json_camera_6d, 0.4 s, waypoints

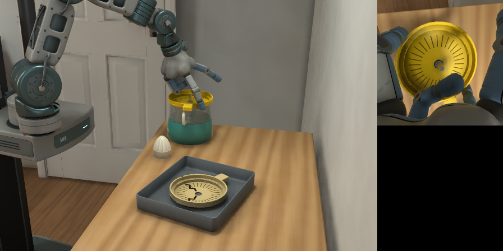R 3 -91 1433, 32 81 50, 45 33 -83, 137, tips 0 -79 157, 113 0 147, 0 77 162, 24 0 99. Camera 583, 1 -93 -37
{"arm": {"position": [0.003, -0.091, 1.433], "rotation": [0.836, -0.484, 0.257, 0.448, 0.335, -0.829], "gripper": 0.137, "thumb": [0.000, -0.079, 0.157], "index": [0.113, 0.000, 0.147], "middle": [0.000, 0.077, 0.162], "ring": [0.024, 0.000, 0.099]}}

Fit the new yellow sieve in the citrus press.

{"arm": {"position": [0.003, -0.091, 1.433], "rotation": [0.837, -0.484, 0.257, 0.449, 0.336, -0.828], "gripper": 0.160, "thumb": [0.000, -0.092, 0.158], "index": [0.113, 0.000, 0.147], "middle": [0.000, 0.106, 0.152], "ring": [0.024, 0.000, 0.098]}}
